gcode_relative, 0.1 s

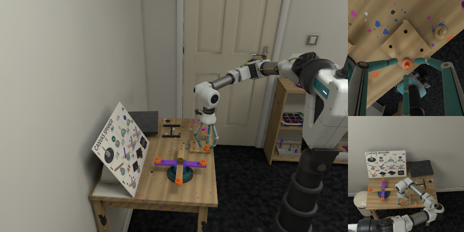R 418 -302 49, 0 0 -100, -96 -29 0, 50, tips 0 -31 200, 27 16 200, -27 16 200. Base. Camera 506 871 900, 7 -86 -50, -100 -7 0

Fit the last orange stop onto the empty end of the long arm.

G91 G1 X0.3 Y-0.1 Z-6.2 A0.0 B0.0 C0.0 S49.9
